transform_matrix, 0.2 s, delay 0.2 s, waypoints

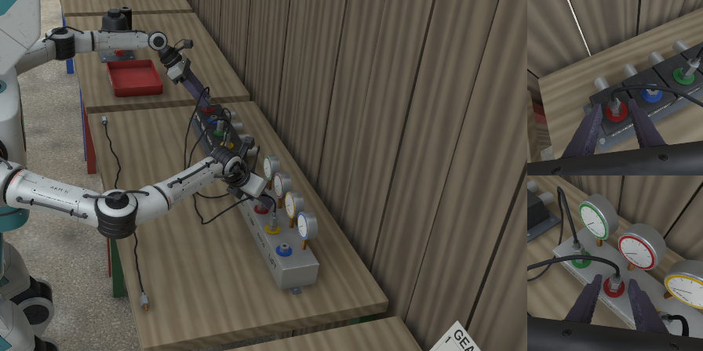R 726 -185 108, 53 35 -77, 54 -84 0, 46. L 730 409 109, 60 -23 -77, -35 -94 0, 46. Base. Camera 175 -1520 1144, 32 77 -55, 94 -33 9
right matrix: 0.647 0.544 0.535 0.726 0.418 -0.839 0.348 -0.185 0.638 -0.002 -0.770 0.108; gripper: 0.046
left matrix: 0.722 -0.352 0.596 0.730 -0.270 -0.936 -0.226 0.409 0.637 0.002 -0.771 0.109; gripper: 0.046
base: 0.000 0.000 0.000

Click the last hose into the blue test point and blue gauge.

right matrix: 0.647 0.544 0.534 0.721 0.418 -0.839 0.349 -0.187 0.638 -0.002 -0.770 0.121
left matrix: 0.722 -0.352 0.596 0.723 -0.271 -0.936 -0.226 0.410 0.637 0.001 -0.771 0.111
base: 0.000 0.000 0.001
